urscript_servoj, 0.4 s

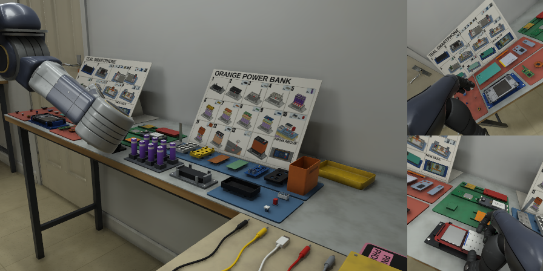R joints 78 64 -118 131 22 -53 79, 377 -116 27, 4 39 -92, 100 0 5, 23, tips 16 20 107, 17 72 108, 6 44 64, -10 43 57, -22 41 52. L joints -76 -66 146 125 93 -112 8, 268 392 236, 0 0 -100, -100 0 0, 96, tips 15 12 123, 21 -106 124, 4 -106 125, -13 -107 122, -28 -104 102. Torso joints 526. Base. Camera -256 -1060 385, 74 61 -29, 64 -76 3
servoj([1.3589, 1.1131, -2.0669, 2.2922, 0.3781, -0.9210, 1.3809]) # right
rq_move(194) # right
set_thumb([0.016, 0.020, 0.107]) # right
set_index([0.017, 0.072, 0.108]) # right
set_middle([0.006, 0.044, 0.064]) # right
set_ring([-0.010, 0.043, 0.057]) # right
set_little([-0.022, 0.041, 0.052]) # right
servoj([-1.3194, -1.1593, 2.5455, 2.1830, 1.6147, -1.9541, 0.1457]) # left
rq_move(0) # left
set_thumb([0.015, 0.012, 0.123]) # left
set_index([0.021, -0.106, 0.124]) # left
set_middle([0.004, -0.106, 0.125]) # left
set_ring([-0.013, -0.107, 0.122]) # left
set_little([-0.028, -0.104, 0.102]) # left
set_torso([0.526])
set_base([0.000, 0.000, 0.0000])

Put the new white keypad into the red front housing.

servoj([1.3620, 1.1085, -2.0744, 2.2851, 0.3721, -0.9128, 1.3789]) # right
rq_move(235) # right
set_thumb([0.016, 0.024, 0.106]) # right
set_index([0.017, 0.067, 0.107]) # right
set_little([-0.021, 0.041, 0.053]) # right
